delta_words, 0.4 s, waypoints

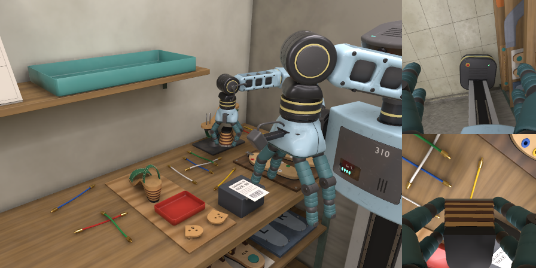R 98 515 1153, 0 100 1, 97 0 -26, 53, tips 19 -34 131, 19 35 131, -19 32 131, -19 -32 131. L 147 299 461, 0 100 0, -50 0 87, 112, tips 19 66 131, 19 -66 131, -19 -66 131, -19 66 131. Base. Camera 675, 0 39 92, 100 0 0

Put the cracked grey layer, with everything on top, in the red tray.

R left 95 down 54 near 154 tipnear 1 ccw 22 close 15t500510498i500485497m500485497r500514497 L right 0 tipaway 0
